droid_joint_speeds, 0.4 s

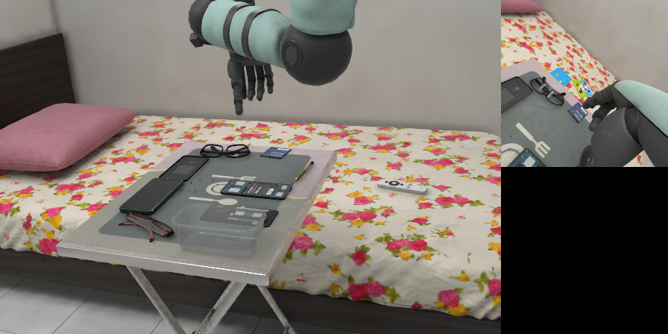R joints -49 3 102 68 -61 -23, 386 216 192, 0 0 -100, 100 0 0, 85, tips 15 -12 123, 26 105 124, 5 71 116, -14 78 120, -36 87 109. Torso joints 278. Base. Camera -760 -7 521, 91 17 -38, 16 -98 -6

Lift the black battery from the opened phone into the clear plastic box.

[0.00, 0.00, 0.00, 0.00, 0.00, 0.00, 0.26, 0.000, 0.000, 0.000, 0.000, -0.002, 0.000, 0.000, -0.021, -0.052, 0.001, -0.037, -0.092, 0.012, -0.062, -0.105, 0.000, 0.000, 0.000, 0.000]
